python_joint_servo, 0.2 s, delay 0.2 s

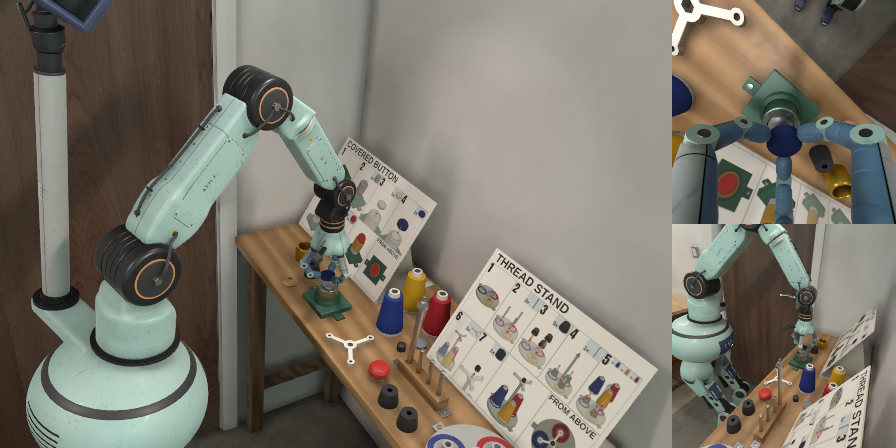R joints 4 33 106 2 33 -88, 474 -30 79, 1 1 -100, 12 99 1, 33, tips 0 -24 132, 21 12 132, -21 12 132. Torso joints 287. Base. Camera -537 -894 1051, 65 55 -52, 68 -73 8
arm.servo_j([0.064, 0.574, 1.852, 0.027, 0.581, -1.540])
arm.gripper.move(0.033)
arm.move_thumb(0.000, -0.024, 0.132)
arm.move_index(0.021, 0.012, 0.132)
arm.move_middle(-0.021, 0.012, 0.132)
torso.move(0.287)
base.move(0.000, 0.000, 0.000)

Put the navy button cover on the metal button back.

arm.servo_j([0.070, 0.588, 1.839, 0.008, 0.597, -1.537])
arm.gripper.move(0.018)
arm.move_thumb(0.000, -0.021, 0.130)
arm.move_index(0.015, 0.008, 0.128)
arm.move_middle(-0.016, 0.008, 0.129)
